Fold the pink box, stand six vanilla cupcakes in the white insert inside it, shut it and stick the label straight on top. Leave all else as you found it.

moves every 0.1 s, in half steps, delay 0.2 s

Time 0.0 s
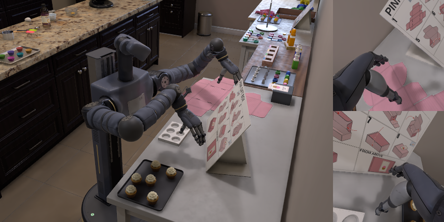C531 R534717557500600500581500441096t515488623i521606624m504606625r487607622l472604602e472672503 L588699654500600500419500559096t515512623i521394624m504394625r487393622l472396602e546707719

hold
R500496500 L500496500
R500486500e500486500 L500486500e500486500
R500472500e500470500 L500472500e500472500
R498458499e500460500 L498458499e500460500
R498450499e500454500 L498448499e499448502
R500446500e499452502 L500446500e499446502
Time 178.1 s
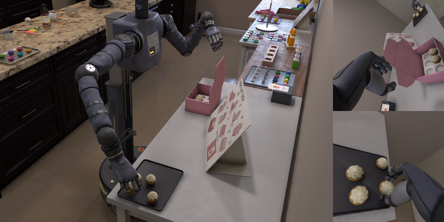C531 R473724488506599509565503424037t515521625i524572626m506573625r491540562l479540556e418647567 L574671712534586462509537592032t515477624i521430625m504429625r488429621l472427609e538702790

R528468560500486504500e462502519 Le504502500
R533484569500484504500
R534488575502484503500
R534490578503482505500
R536488581503482505500
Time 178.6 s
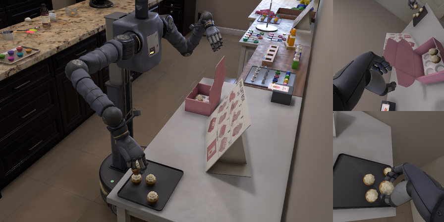C531 R479712502502599510572505431035t515521624i524571625m506572625r491540562l479540556e407646572 L574671712534586462509537592032t515477624i521430625m504429625r488429621l472427609e538702790

R538488585502482503500
R539488586502482503500
R541490590502482503500e491504505 Le499500498
R542490592502482503500e495504503
R543490593502482503500e502500499
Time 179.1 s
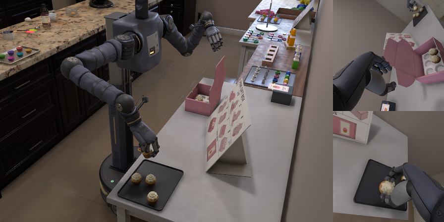C531 R488709523497599511581509442035t515521624i524571625m506572625r491540562l479540556e404645574 L574671712534586462509537592032t515477624i521430625m504429625r488429621l472427609e538702790

R542492596503482505500e507498496
R543492598503482505500e512500493
R543492598502484503500e519502488
R545492599502484503500
R546494601502482503500
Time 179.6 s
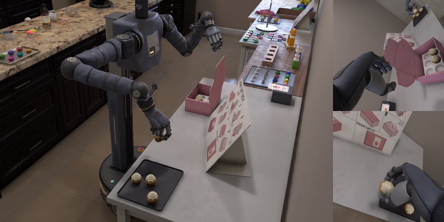C531 R499707548491599511589513457035t515522624i524571625m506572625r491540562l479540556e405645574 L574671712534586462509537592032t515477624i521430625m504429625r488429621l472427609e538702790

R546494601503482505500
R546494601503482505500
R546494601502482503500
R544496602502482503500
R546494601502482503500
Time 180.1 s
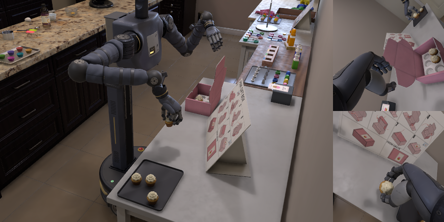C531 R512705578485598511595518473035t515522624i524571625m506572625r491540562l479540556e418646567 L574671712534586462509537592032t515477624i521430625m504429625r488429621l472427609e538702790

R546494601502484503500e593498471
R545496599502484503500e601494478
R543496598500482504500
R542496599503482505500
R543496598502484503500
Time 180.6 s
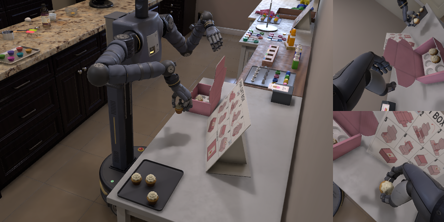C531 R523704604480598509597521489035t515522624i524571625m506572625r491540562l479540556e443646561 L574671712534586462509537592032t515477624i521430625m504429625r488429621l472427609e538702790

R542498596503484501500
R540500595502482496500e603500514
R541502597503482493500e603500523
R543504600504482491500
R544506602505484490500
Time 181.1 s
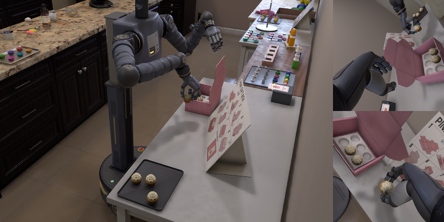C531 R533703628477597507597522503035t515522624i524571625m506572625r491540562l479540556e467647562 L574671712534586462509537592032t515477624i521430625m504429625r488429621l472427609e538702790

R544506602504484488500
R540508600503482489500
R539508598504482491500e585512554
R539510594505482490500
R538512589505484490500
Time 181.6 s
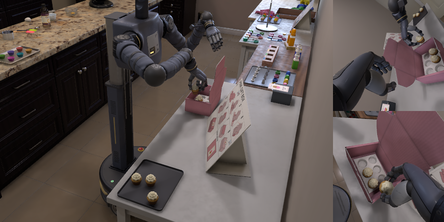C531 R545705655485599507597514520035t515522624i524571625m506572625r491540562l479540556e494650573 L574671712534586462509537592032t515477624i521430625m504429625r488429621l472427609e538702790

R534514582504484491500
R531518573504484491500
R527542556502490492500
R523570538e522542536
R513586518
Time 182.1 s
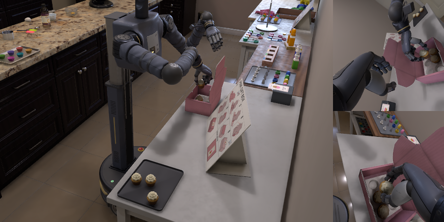C531 R555709678491599508593505535035t515522624i524571625m506572625r491540562l479540556e511655588 L574671712534586462509537592032t515477624i521430625m504429625r488429621l472427609e538702790

R505588504
R499570498
R497544499
R499520498500500500500
hold
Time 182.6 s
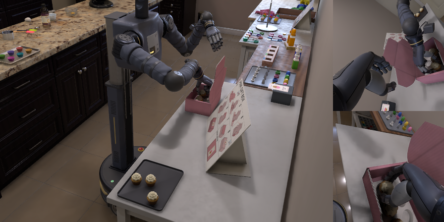C531 R559729683493599509593503537034t515522624i524571625m506572625r491540562l479540556e513668594 L574671712534586462509537592032t515477624i521430625m504429625r488429621l472427609e538702790

hold
hold
Rt499502500i500499500
Rt500501500i500499500m500499500
Rt500499500i500501500m500501500
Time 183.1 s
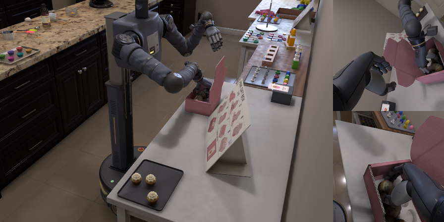C531 R559731683493599509593503537034t515522624i524571625m506572625r491540562l479540556e512670594 L574671712534586462509537592032t515477624i521430625m504429625r488429621l472427609e538702790

Rt500498500i500502500m500502500
Rt500496500i500504500m500504500
Rt500496500i500504500m500504500
Ri500504500m500504500r500500501l500500501
Rt500498500
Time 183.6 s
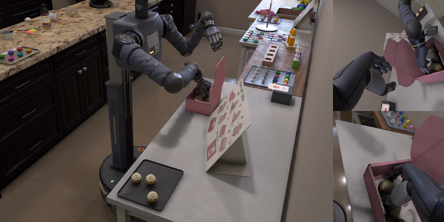C531 R558731683493599509593504537040t515519624i524574625m507575625r491540562l479540556e512670594 L574671712534586462509537592032t515477624i521430625m504429625r488429621l472427609e538702790

Rt500498500i500502500r500500502l500500502
Rr500500502l500499502
Rl500499502
Rr500500502
R500496500l500500501
R500468500
R497438499e508454490
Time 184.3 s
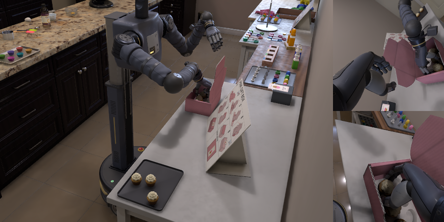C531 R559731683493599509593504537047t515516624i524578625m507578625r491540565l479539559e512670594 L574671712534586462509537592032t515477624i521430625m504429625r488429621l472427609e538702790

R491414489e503440482
R484412477
R480440460497506499500
R478474445496512500500
R478490434494514501500
